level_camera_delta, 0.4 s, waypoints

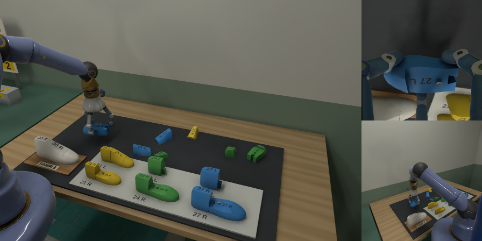R -354 657 1029, 0 100 1, 76 1 -64, 69, tips 0 -40 146, 36 21 146, -40 23 147. Base. Camera 731, 0 52 85, 100 0 0

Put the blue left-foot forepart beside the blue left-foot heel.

R500494500500500500485t500505499i495499499m509494499 B500500500
